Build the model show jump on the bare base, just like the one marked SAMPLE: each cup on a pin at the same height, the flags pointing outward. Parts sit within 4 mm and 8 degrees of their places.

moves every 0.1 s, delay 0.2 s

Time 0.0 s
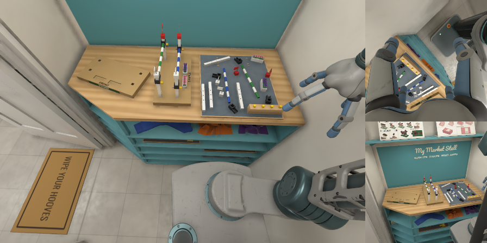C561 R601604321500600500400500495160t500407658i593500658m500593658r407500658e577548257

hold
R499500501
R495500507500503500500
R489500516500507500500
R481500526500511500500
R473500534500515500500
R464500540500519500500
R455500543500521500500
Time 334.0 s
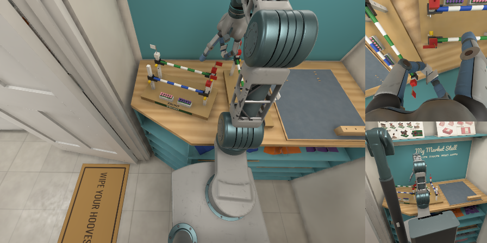C561 R536613399500599511469490595017t500484658i608500650m500519658r394500651e537549320

R437493510503517506500
R436495506502517506500
R436497502501517506500
R436501497500517505500
R436505491499517505500
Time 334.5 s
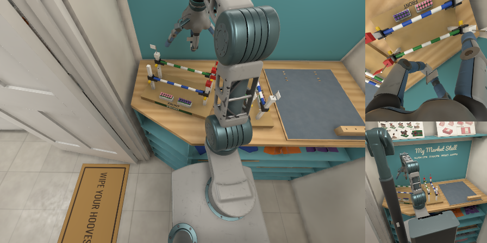C561 R502609404496599516502484599017t500484658i608500650m500519658r394500651e523551326

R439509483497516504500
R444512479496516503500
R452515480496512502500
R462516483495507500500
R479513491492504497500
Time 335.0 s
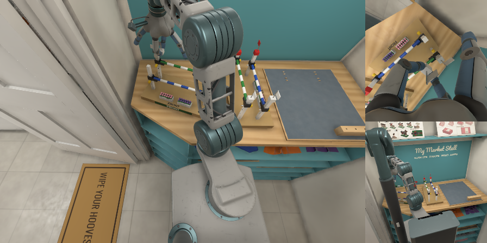C561 R469613397494599513532490594017t500484658i608500650m500519658r394500651e508554326

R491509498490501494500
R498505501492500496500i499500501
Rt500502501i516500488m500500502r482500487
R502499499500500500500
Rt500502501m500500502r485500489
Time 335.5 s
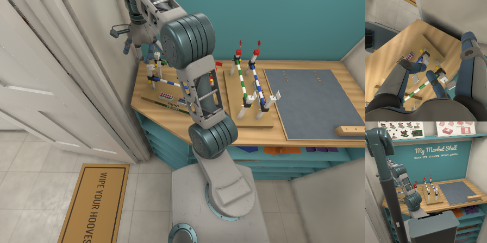C561 R461618393500600500537500593006t500488656i608500650m500513655r394500651e501559332

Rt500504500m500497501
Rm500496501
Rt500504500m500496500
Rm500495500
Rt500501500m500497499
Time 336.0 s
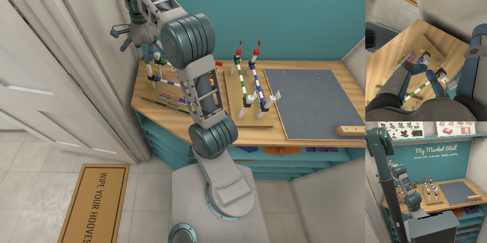C561 R461618393500600500537500593000t500492657i623500639m500511658r376500638e500559333

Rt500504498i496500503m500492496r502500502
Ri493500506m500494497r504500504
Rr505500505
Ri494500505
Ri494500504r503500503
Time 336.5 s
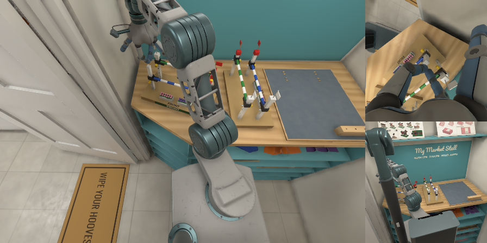C561 R461618393500600500537500593000t500493657i619500642m500509658r379500641e501559333

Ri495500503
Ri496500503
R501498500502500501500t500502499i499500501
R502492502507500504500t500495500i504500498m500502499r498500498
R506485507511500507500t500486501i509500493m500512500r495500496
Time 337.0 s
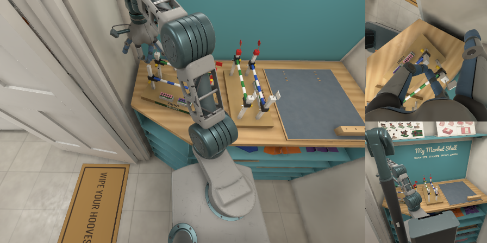C561 R461618393500600500537500593000t500494657i612500647m500509658r382500644e501558332

R513479517511501507500t500485501i511500491m500517500r495500495
R519476527509502506500t500485500r495500495
R522478533508502505500
R524482536507503504500
R526491538505503502500
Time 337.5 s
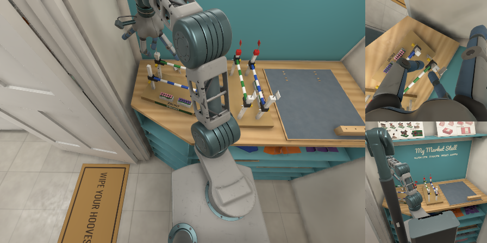C561 R467609402490598518539488591028t500477658i623500639m500524658r377500639e510554329

R526503539503503501500
R524514538501503500500
R522522535500503499500
R519530530498503499500
R515536525497503498500
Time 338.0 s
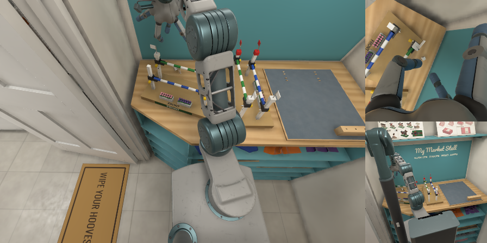C561 R480609422489596524544483588033t500474657i624500638m500526658r376500638e514562343

R512541519496502497500
R507545513495501497500
R503547508493500497500
R502546504493500497500
R500544502493500497500
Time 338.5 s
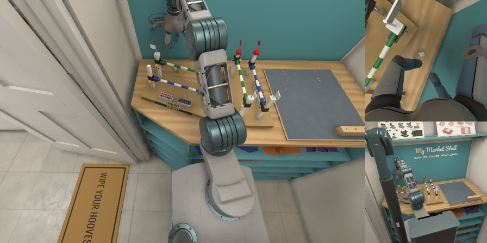C561 R487631433494599516547489588033t500474657i624500638m500526658r376500638e513574355

R499537500494500497500
R500525500495500498500
R500512500497500499500
R500504500
R500501500
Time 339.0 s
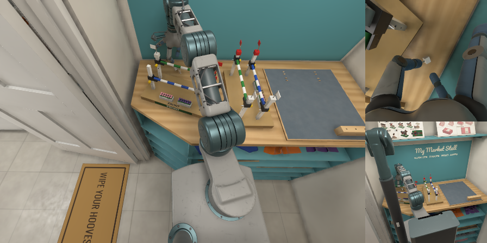C561 R487649433498600505546497589033t500474657i624500638m500526658r376500638e510584361

hold
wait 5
Ri495500504
hold
Ri495500504
Ri495500504
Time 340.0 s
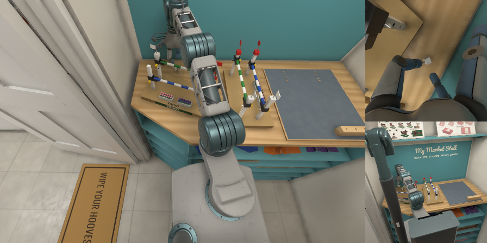C561 R487650433498600504546497589033t500474657i620500641m500526658r376500638e510586362

Ri495500504
Ri495500504
Ri495500504
Ri495500504
Ri495500503
Ri498500501
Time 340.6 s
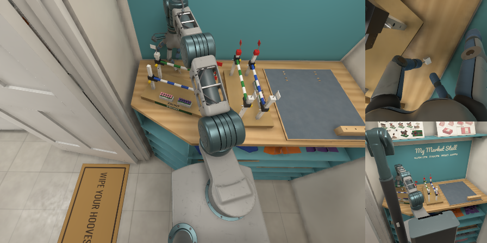C561 R487650433498600504546497589033t500474657i613500647m500526658r376500638e510586362

hold
R500501500500501500500i499500501
R500505501500504501500i498500502
R501510501501508502500i498500501
R502513502501510502500i501500499
